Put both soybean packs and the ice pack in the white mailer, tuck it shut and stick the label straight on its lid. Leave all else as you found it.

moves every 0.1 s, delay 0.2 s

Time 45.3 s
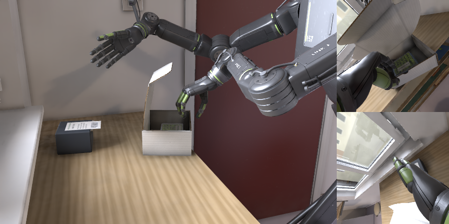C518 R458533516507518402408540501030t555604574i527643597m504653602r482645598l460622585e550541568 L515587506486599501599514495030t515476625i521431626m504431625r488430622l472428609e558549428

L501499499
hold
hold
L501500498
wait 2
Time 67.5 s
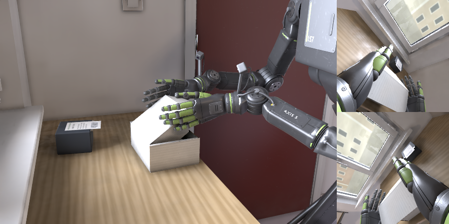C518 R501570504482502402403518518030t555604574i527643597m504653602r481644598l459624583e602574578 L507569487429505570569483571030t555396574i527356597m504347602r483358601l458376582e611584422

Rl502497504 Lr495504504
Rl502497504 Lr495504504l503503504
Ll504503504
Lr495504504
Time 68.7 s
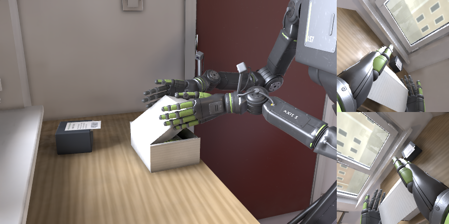C518 R501570504482502402403518518030t555604574i527643597m504653602r483644598l461623585e602574578 L507569487429505570569483571030t555396574i527356597m504347602r482353596l460377585e611584422

Rr498492508l501497503 Lr495505504l503503503
Rr498493507 L501500504
R505500492502497500500l501498502 L501502504499503500500l503503503
R505503492508496502500r498493507 L502505504493504498500r495505505l503504504
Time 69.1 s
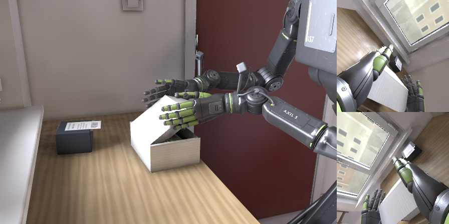C518 R501570504482502402403518518030t555604574i527643597m504653602r483645598l460623586e602574578 L507569488429505571569483570030t555396574i527356597m504347602r482356598l460377585e611584422

R505506494515494505500 L502508503486505496500r495505505
R505510497522492508500 L503511502479506494500e479492483
R504512503525489510500 L504513499475507493500r496503503l503503503e477490481
R502513510525487510500l501499501 L504513495475506493500r497501501e480491483
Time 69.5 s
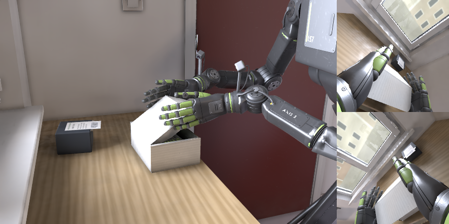C518 R502573503486519403402510516030t555604574i527643597m504653602r482642600l460622586e599571581 L507573488433521571572492569030t555396574i527356597m504347602r481359601l461379587e606582417

R501512514523487510500r500497503l500501499 L505512493476506493500r498499500e481490485
R500508515522488510500l499502498 L505509492476508492500r501496497l498497498e479489485
R499504513521489509500r500499501 L505507492476509491500r500497498l497496496e477487487
R499501510520491508500r500506493 L506505493475510490500r501497496e474486491
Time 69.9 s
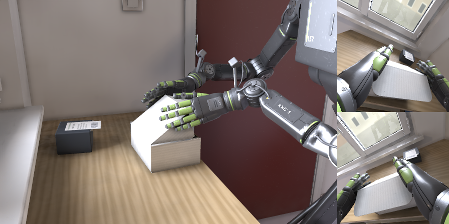C518 R503580508498552414400492497030t555604574i527643597m504653602r482638605l461622587e592562590 L509580486444554563578509562030t555396574i527356597m504347602r479359601l463381589e597577410

R502495513518493509500r501508492 L505503494475511489500i500499499r503498498e472484495
R508488520516493508500 L504502495476511489500i500500499r503500500e471484499
R513483525515494507500 L502500497477513489500i500499499r502500500e470482501
R516481527515494507500 L501498500479515488500i500501500r501499498
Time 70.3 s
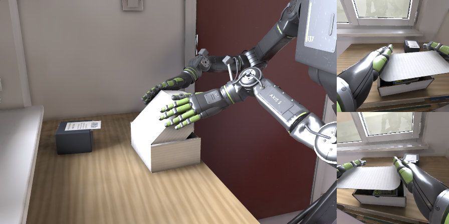C518 R503580515500574433404482480030t555604574i527643597m504653602r482644599l461623585e589554597 L512583483463582544588516545030t555396574i527356596m504347602r481356599l461378585e585571407

R521482522514494507500 L500496501481515487500t502501500i500501501
R528487511513494506500 L501496501484516487500
R533490503512494506500 L502494499491516486500t503501501
R535492498511494506500 L503491498501514486500t503501501
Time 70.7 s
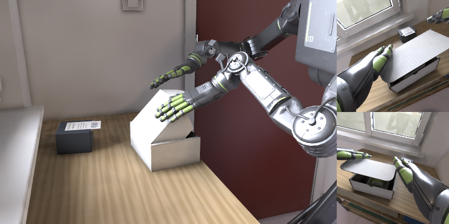C518 R510574527496587451408478467030t555604574i527643597m504653602r483645597l461623585e594542607 L513583482487597522598508520030t556396574i527357597m504347602r482355598l461377585e573562409

R534494494511494505500 L504489498508513485500t501500501
R532498488511495504500 L504488499511513485500t497499500
R529502481510495503500 L500488500510511485500
R526506475509495502500 L496489501507508484500t497499500
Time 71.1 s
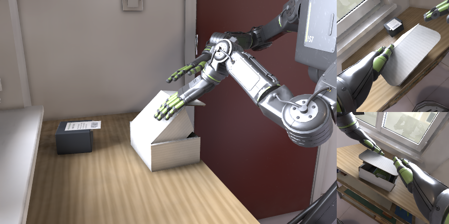C518 R525571526492594467414477455030t555604574i527643597m504653602r483645597l461623585e599536611 L515579482514596524599486498031t558397574i527357597m504347602r482355597l461377585e569558407

R521506475508497502500 L494491502503506486500t499500500
R515504480506498502500 L495494502501504489500
R510502487504498501500 L497496502500503493500t501500500
R506501494 L500498501m501501501
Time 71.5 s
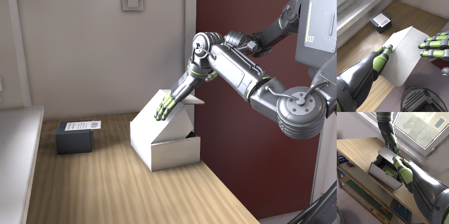C518 R535574517490597479417480448030t555604574i527643597m504653602r483645597l461623585e596547605 L514575483537588529593466484030t555396574i527356596m504346601r482355597l461377585e564553410

hold
Lm501502502
hold
Lm502502503
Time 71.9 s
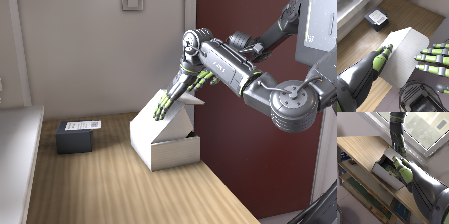C518 R536575515490598481418481447030t555604574i527643597m504653602r483645597l461623585e596548604 L513574483541586528591462483031t556396574i527356596m504345600r482355597l461377585e563552411

hold
R501500498
Li500501501
Lm501501502
hold
